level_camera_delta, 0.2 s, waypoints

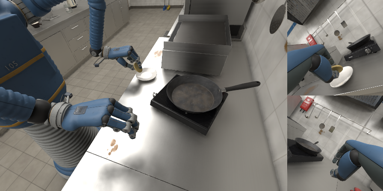R -107 464 285, 61 79 -5, 79 -61 -5, 30, tips 26 46 198, 37 102 199, 8 103 199, -22 104 194. L -94 555 824, 62 78 -5, -78 62 7, 0, tips 27 -59 196, 30 -89 199, 11 -72 101, -19 -69 90. Camera 640, -7 72 69, 100 10 0

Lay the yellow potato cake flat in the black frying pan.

R500500500500499500501t500500500m500500500r500500500 L543471457500500500500t502491497i501510497m500500500r500500500
